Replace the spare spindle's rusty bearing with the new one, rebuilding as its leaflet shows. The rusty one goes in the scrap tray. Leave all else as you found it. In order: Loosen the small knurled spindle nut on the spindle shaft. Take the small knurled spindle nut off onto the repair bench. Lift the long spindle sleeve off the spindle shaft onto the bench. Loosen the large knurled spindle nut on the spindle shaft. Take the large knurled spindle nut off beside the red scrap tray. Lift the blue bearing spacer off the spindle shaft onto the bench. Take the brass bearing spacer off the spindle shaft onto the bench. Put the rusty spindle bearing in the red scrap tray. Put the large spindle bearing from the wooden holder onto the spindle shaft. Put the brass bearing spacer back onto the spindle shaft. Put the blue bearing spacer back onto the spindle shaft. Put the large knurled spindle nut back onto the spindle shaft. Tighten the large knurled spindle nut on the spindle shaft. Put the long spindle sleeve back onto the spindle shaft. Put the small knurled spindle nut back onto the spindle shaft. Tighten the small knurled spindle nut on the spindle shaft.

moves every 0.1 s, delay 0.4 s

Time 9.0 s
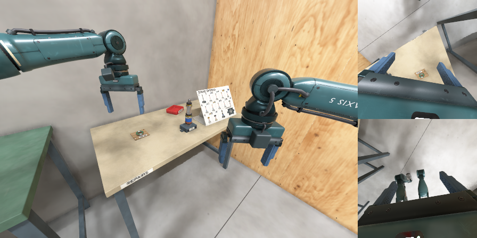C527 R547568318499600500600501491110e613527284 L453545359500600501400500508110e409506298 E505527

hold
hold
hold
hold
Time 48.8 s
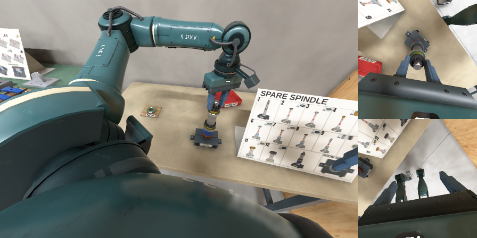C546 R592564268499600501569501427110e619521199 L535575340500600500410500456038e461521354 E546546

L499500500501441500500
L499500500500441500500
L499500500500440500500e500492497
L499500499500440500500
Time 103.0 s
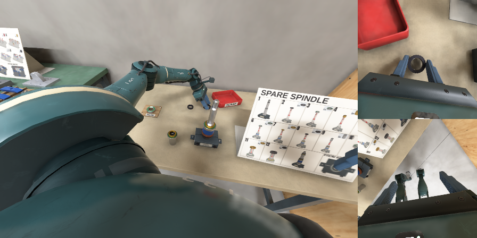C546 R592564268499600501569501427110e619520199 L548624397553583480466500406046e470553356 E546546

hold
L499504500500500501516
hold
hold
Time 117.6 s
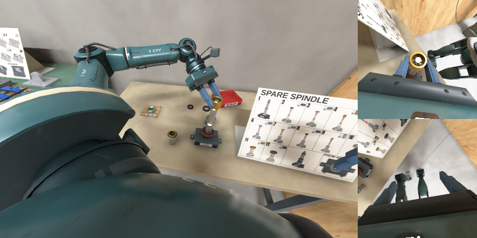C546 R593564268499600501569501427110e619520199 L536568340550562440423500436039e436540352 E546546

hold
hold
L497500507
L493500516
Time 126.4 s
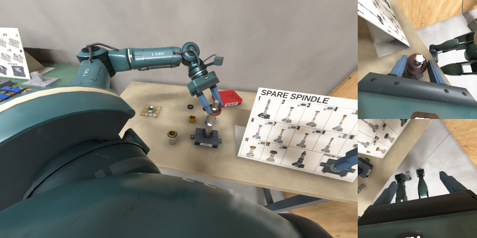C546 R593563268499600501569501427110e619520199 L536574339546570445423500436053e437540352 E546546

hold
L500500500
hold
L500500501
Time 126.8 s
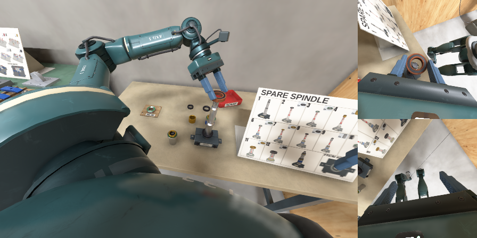C546 R593563268499600501569501427110e619520199 L536560339546570445423500436053e439537353 E546546

L504500507500497500500e501496500
L509500516500494500500
L516499529500488500500
L522500541500483500500
L526500548501480500500
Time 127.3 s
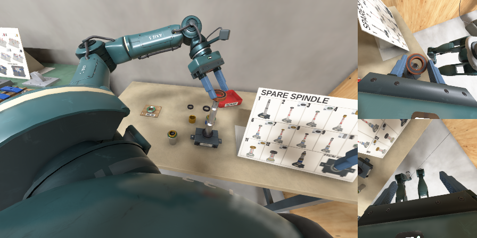C546 R592563268499600501569501427110e619520199 L536560339546570445423500436053e439536353 E546546

L527501551501480500500
L527501551500479500500
L527503551500478500500e520496504
L526505551501477500500e520493503
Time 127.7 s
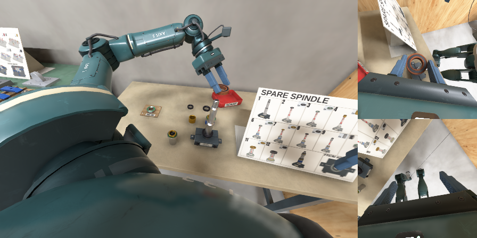C546 R593563268499600501569501427110e619520199 L543560350554570453434500425053e442535354 E546546

L526507551501476499500
L525510549501476499500
L524513547500476500500
L523516545500476500500
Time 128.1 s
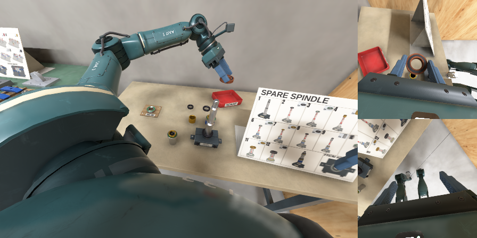C546 R592563268500600501569501427110e619520199 L554561371565570470459499409053e451534356 E546546

L522519542500476500500
L520522539501476500500
L518525536501475500500
L516530532501475500500
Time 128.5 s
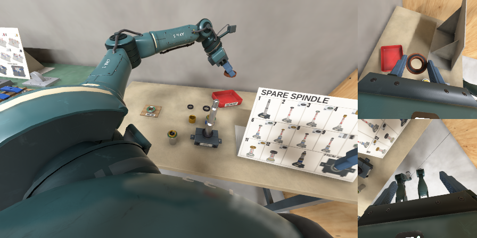C546 R593563268500600501569501427110e619520199 L565565392571570494492500400053e461533357 E546546

L514533529501476499500
L512538525500476499500
L509543521500476500500
L507546515501477500500
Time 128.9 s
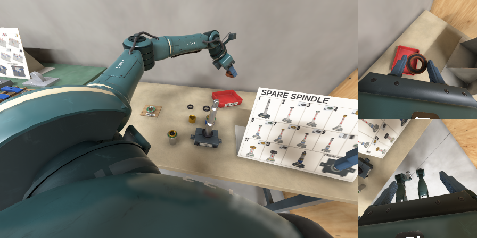C546 R592563268500600501569501427110e619520199 L573574408569570519526500404053e472535357 E546546

L505546510501479500500e532512490
L502535506500485500500e526509491
L501522502500491500500e516508494
L500511501500495500500
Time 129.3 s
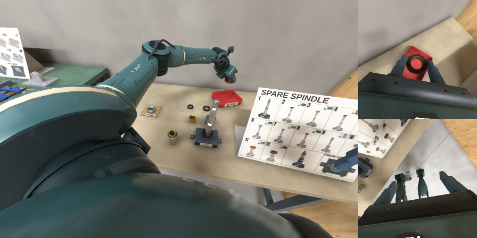C546 R592563268500600501569501427110e619520199 L578590419559570541558500418053e485538355 E546546

L500506500500497500500
L499503500
hold
hold
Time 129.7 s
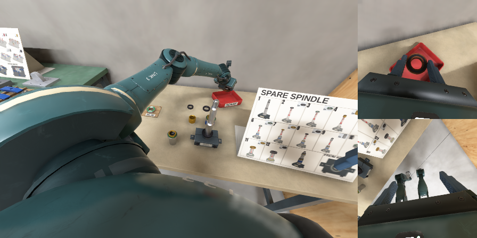C546 R592564268499600501569501427110e619520199 L580605422548570554574500433053e495543351 E546546

hold
hold
L500508500
L501518500
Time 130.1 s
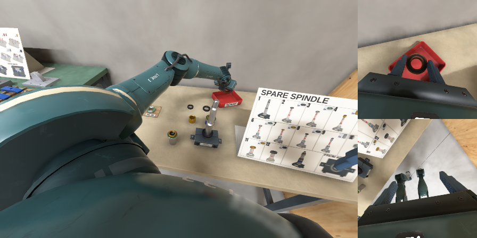C546 R592564268499600501569501427110e619520199 L580607422546570555576500435053e496544351 E546546

L501531500
L501536501
L500531501
L500521500
L500512500
L500509500
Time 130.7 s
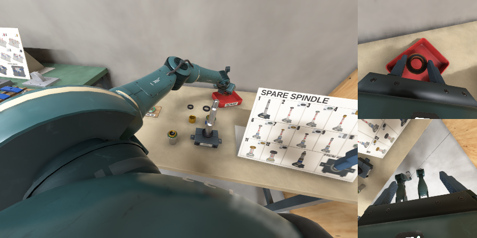C546 R593563268499600501569501427110e619520199 L580614422546570555576500435053e498549349 E546546

hold
hold
hold
L500503499500500500516
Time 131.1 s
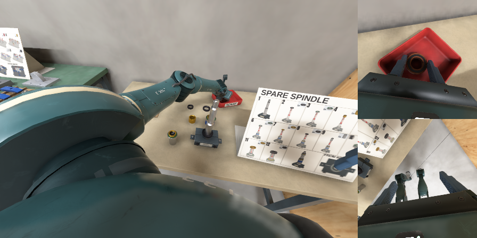C546 R593563268499600501569501427110e619520199 L580624422546570555576500435053e502558346 E546546

hold
hold
hold
L498496500500501501505
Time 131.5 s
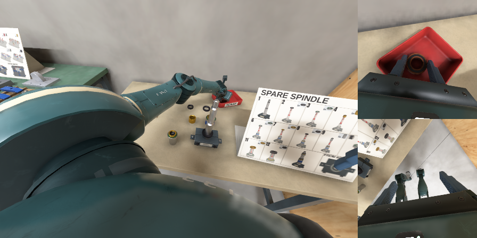C546 R593564268499600501569501427110e619520199 L580624422547569555576500435053e503559345 E546546

L496489500500503500500
L489481499501507500500
L477477495501511499500
L466477491500513499500
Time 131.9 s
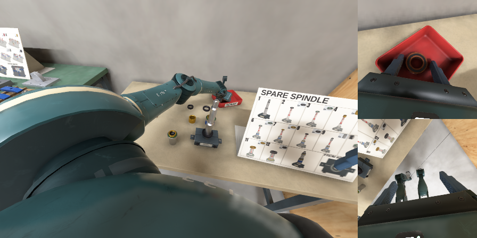C546 R593564268499600501569501427110e619520199 L580625422547569555576500435073e503559345 E546546

L457479489500514499500
L453481487500515499500
L450483486500515499500
L450485486500515499500
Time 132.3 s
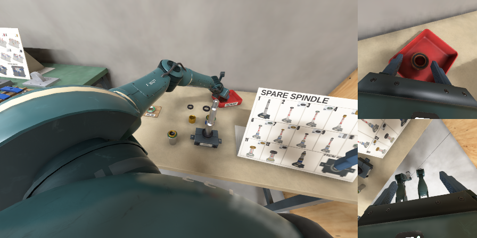C546 R592564268499600501569501427110e619520199 L573617421553568550568501427074e492550352 E546546

L449487487501515499500
L448489487501515499500
L448491487500515499500
L447493486500515499500
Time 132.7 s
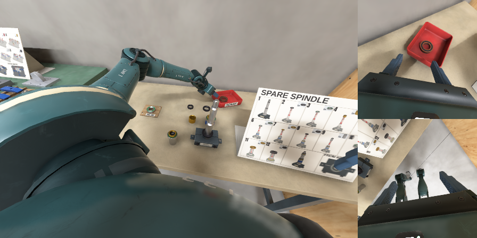C546 R593563268499600501569501427110e619520199 L554610416563568538552500414074e464543357 E546546

L447495486500515498500
L447497487500515498500
L447500487500515499500
L448503487500515499500
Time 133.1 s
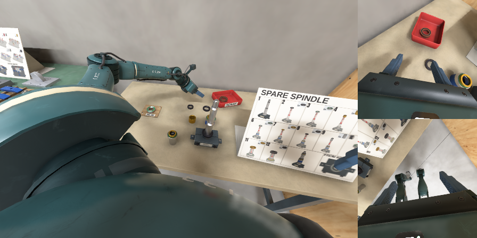C546 R593563268499600501569501427110e619520199 L532606411570567525533501406074e440545353 E546546

L447507487500515498500
L448509487500515498500
L448511487499515499500
L449512488499514499500
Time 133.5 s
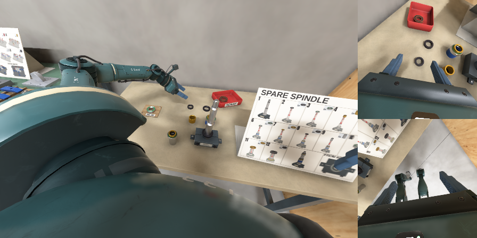C546 R593563268499600501569501427110e619520199 L509605405575565510512501401074e424546345 E546546

L448513488500514499500
L448513487500514499500
L450512488500514499500
L456511489499512499500
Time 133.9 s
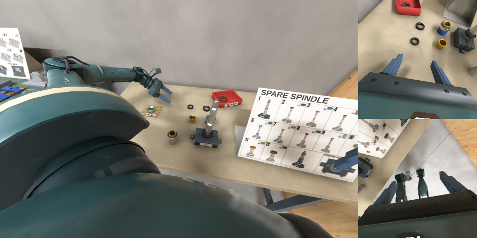C546 R593563268499600501569501427110e619520199 L487609400577563493491500400074e417544341 E546546

L470508492499509500500
L482505495500505500500
L492502497500503500500
L495501499
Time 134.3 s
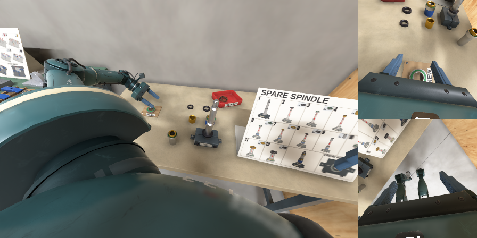C546 R593563268499600501569501427110e619520199 L466614395575562478472501404074e416545340 E546546

L498501500
L499501500
hold
hold
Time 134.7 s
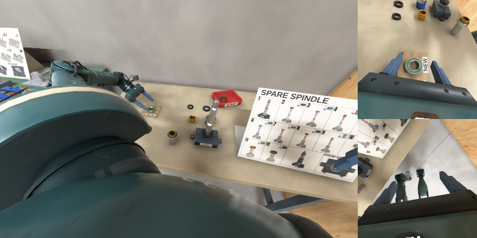C546 R593563268499600501569501427110e619520199 L459615393574561473465500406074e418547341 E546546

hold
L501504500
L503509500
L504516500
L505520501
L504517501
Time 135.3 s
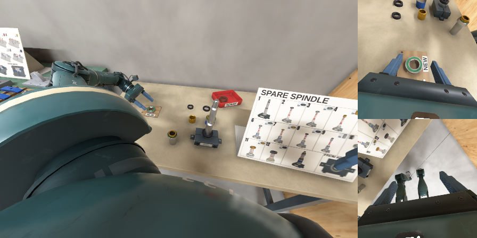C546 R593563268499600501569501427110e619520199 L458616393574562473465500406074e418547341 E546546

L502512501
L500506500
hold
hold
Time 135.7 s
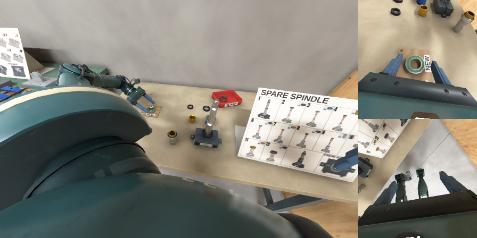C546 R592563268499600501569501427110e619520199 L460622393574561472465500406074e421550343 E546546

L500500500500500500460
L500500500500501500460
L500500500500501500460
L500500501500500500460
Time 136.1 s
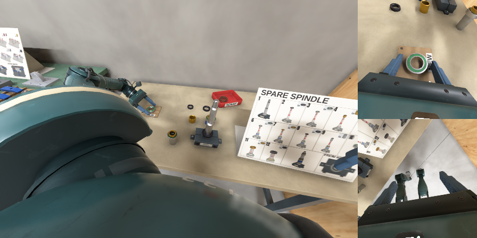C546 R592563268499600501569501427110e619520199 L460625393574561473465500406074e423552344 E546546

L500500500500499500460
L500500500500500500490
L500500500500500500490
L500500500500500500490
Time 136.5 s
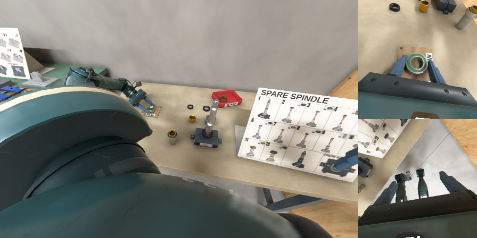C546 R592564268499600501569501427110e619520199 L460625393574561472464500407054e423553344 E546546

hold
hold
hold
hold
L500492500500501500500
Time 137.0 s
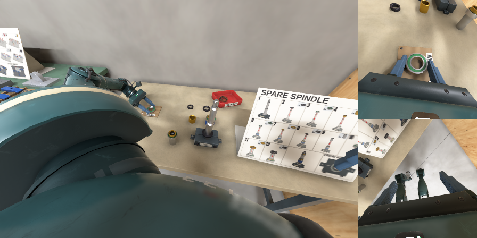C546 R593563268499600501569501427110e619520199 L460625393574561472465500406054e423552344 E546546

L500482500500502500500
L502466499500503500500
L504455497500504500500
L506448495500506500500
L509447493500506499500
L513449490499507499500
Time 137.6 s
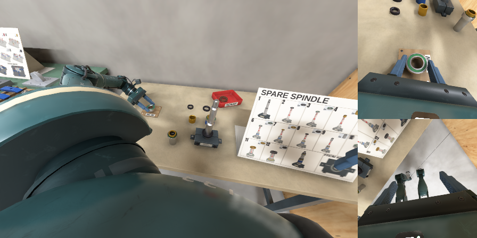C546 R593563268499600501569501427110e619520199 L460620393573562471463500407054e422551343 E546546

L517450487499507500500
L522453485500507500500
L526456482500507499500
L529461479500507499500
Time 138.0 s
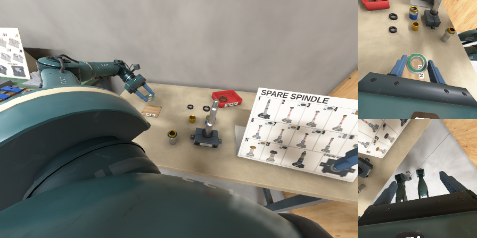C546 R593564268499600501569501427110e619520199 L463599391571562466456500410054e415543339 E546546

L532465477499507500500
L536469475499507500500
L539473473500507499500
L540478472500507499500
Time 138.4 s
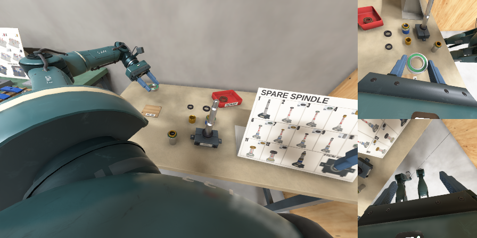C546 R593563268499600501569501427110e619520199 L473579384567562458447500415054e412540336 E546546

L541481471500507499500
L542485471500506500500
L543489470500506500500
L544492469499506499500
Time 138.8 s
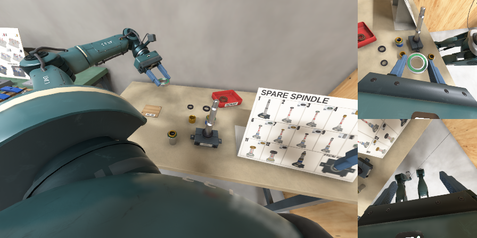C546 R592564268499600501569501427110e619520199 L488567373562562452439500421054e412539337 E546546

Re500500500 L544494469499506499500e520502515
L544496469500505500500
L544498470500505500500
L543500470500505500500
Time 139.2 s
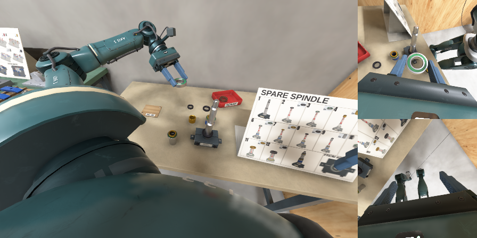C546 R592563268499600501569501427110e619520199 L506561360557562446431500427054e417541341 E546546

L540500472500505499500
L531499479500503499500
L520499486500502500500
L509500494
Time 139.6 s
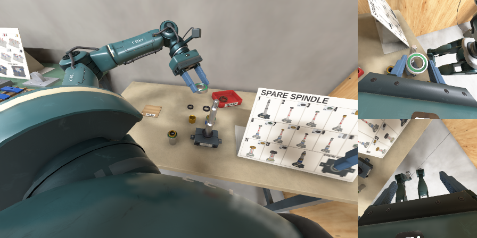C546 R593564268500600501569501427110e619520199 L525560347552562442426500433054e427542347 E546546

L503500498
hold
hold
L499507501
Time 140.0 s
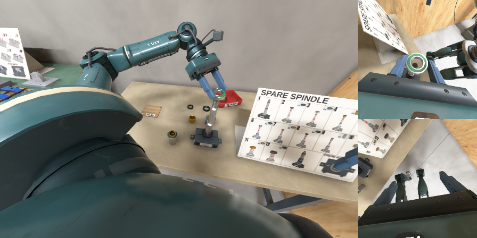C546 R592564268499600501569501427110e619520199 L536560339550562440423500437054e438544352 E546546

L499515501
L499525501
L499532501e495504498
L500540500
L500543500500500499500
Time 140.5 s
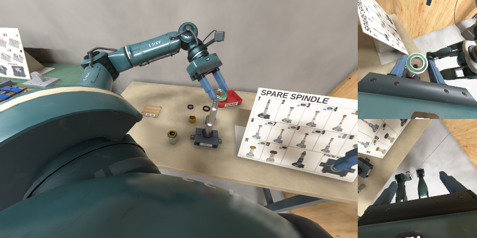C546 R592564268499600501569501427110e619520199 L536561339550562440423500436054e438544352 E546546

L500545500
L500542501
L500532500
L500522500
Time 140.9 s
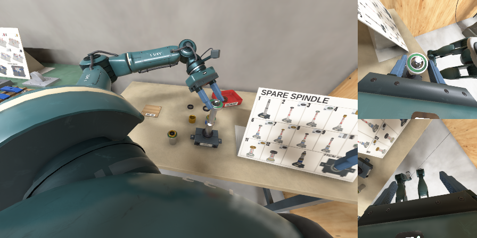C546 R593563268499600501569501427110e619520199 L536574339550562440423500436054e436546352 E546546

L500514500
L500509500
L500504500
hold
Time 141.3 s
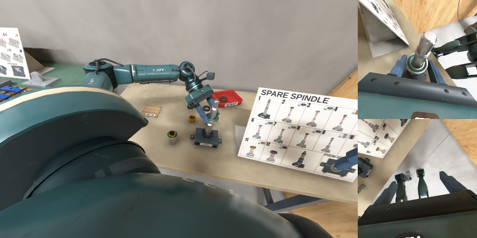C546 R593563268499600501569501427110e619520199 L536591339550561439423500437054e436551351 E546546

hold
L500506500
L500514500
L500524500
